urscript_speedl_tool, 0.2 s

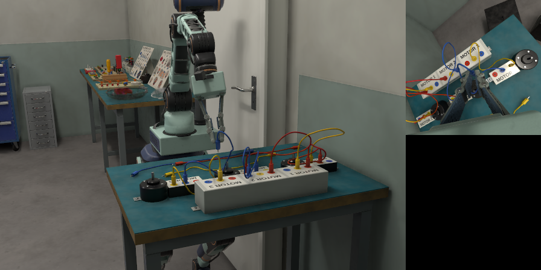R 32 336 1226, 13 92 -37, -99 13 -3, 11. Base. Camera 1333, -1 26 97, 100 2 0

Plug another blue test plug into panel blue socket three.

speedl(in_tool([0.122, 0.089, 0.110, -0.03, 0.58, -0.34]), a=5)
rq_move(255)
set_base([0.000, 0.000, 0.00])
